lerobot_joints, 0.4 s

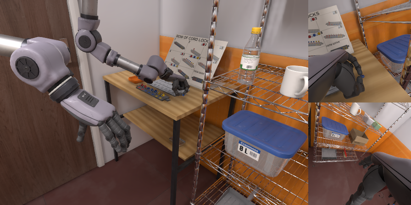R joints -58 0 137 0 -42 0, 167 -270 969, 0 0 -100, 100 0 0, 96, tips 15 -12 123, 26 105 124, 5 106 125, -16 106 122, -40 102 103. L joints -18 -1 83 -40 -27 80, 391 292 836, 30 -18 -94, -70 -71 -9, 0, tips 15 -36 109, 21 -53 110, 5 -44 69, -11 -41 61, -27 -39 55. Torso joints 638. Base. Camera 331 -655 1273, -9 89 -45, 100 9 -1
{"right_j1.pos": -57.9, "right_j2.pos": 0.0, "right_j3.pos": 137.1, "right_j4.pos": 0.0, "right_j5.pos": -42.3, "right_j6.pos": 0.0, "right_grip.pos": 100, "right_thumb_x.pos": 15.0, "right_thumb_y.pos": -12.1, "right_thumb_z.pos": 123.1, "right_index_x.pos": 25.9, "right_index_y.pos": 105.4, "right_index_z.pos": 124.4, "right_middle_x.pos": 5.0, "right_middle_y.pos": 106.4, "right_middle_z.pos": 125.3, "right_ring_x.pos": -16.1, "right_ring_y.pos": 106.2, "right_ring_z.pos": 121.7, "right_little_x.pos": -39.7, "right_little_y.pos": 102.0, "right_little_z.pos": 103.2, "left_j1.pos": -17.7, "left_j2.pos": -1.2, "left_j3.pos": 83.3, "left_j4.pos": -40.0, "left_j5.pos": -27.0, "left_j6.pos": 80.2, "left_grip.pos": 0, "left_thumb_x.pos": 15.1, "left_thumb_y.pos": -36.1, "left_thumb_z.pos": 108.6, "left_index_x.pos": 21.3, "left_index_y.pos": -52.6, "left_index_z.pos": 110.1, "left_middle_x.pos": 5.0, "left_middle_y.pos": -43.7, "left_middle_z.pos": 68.5, "left_ring_x.pos": -11.5, "left_ring_y.pos": -41.0, "left_ring_z.pos": 60.7, "left_little_x.pos": -27.4, "left_little_y.pos": -38.8, "left_little_z.pos": 55.0, "t1.pos": 638.1, "forward.pos": 0.0, "left.pos": 0.0, "turn_left.pos": 0.0}

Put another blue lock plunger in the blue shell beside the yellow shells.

{"right_j1.pos": -57.9, "right_j2.pos": 0.0, "right_j3.pos": 137.1, "right_j4.pos": 0.0, "right_j5.pos": -42.2, "right_j6.pos": 0.0, "right_grip.pos": 100, "right_thumb_x.pos": 15.0, "right_thumb_y.pos": -12.0, "right_thumb_z.pos": 123.1, "right_index_x.pos": 25.9, "right_index_y.pos": 105.4, "right_index_z.pos": 124.4, "right_middle_x.pos": 5.0, "right_middle_y.pos": 106.3, "right_middle_z.pos": 125.3, "right_ring_x.pos": -16.1, "right_ring_y.pos": 106.2, "right_ring_z.pos": 121.8, "right_little_x.pos": -39.7, "right_little_y.pos": 102.0, "right_little_z.pos": 103.2, "left_j1.pos": -22.6, "left_j2.pos": 0.8, "left_j3.pos": 84.2, "left_j4.pos": -56.2, "left_j5.pos": -21.8, "left_j6.pos": 80.6, "left_grip.pos": 0, "left_thumb_x.pos": 15.6, "left_thumb_y.pos": -39.2, "left_thumb_z.pos": 107.4, "left_index_x.pos": 21.4, "left_index_y.pos": -49.7, "left_index_z.pos": 107.8, "left_middle_x.pos": 5.0, "left_middle_y.pos": -43.7, "left_middle_z.pos": 68.7, "left_ring_x.pos": -11.4, "left_ring_y.pos": -40.7, "left_ring_z.pos": 60.9, "left_little_x.pos": -27.1, "left_little_y.pos": -38.8, "left_little_z.pos": 54.9, "t1.pos": 638.1, "forward.pos": 0.1, "left.pos": 0.3, "turn_left.pos": 0.0}
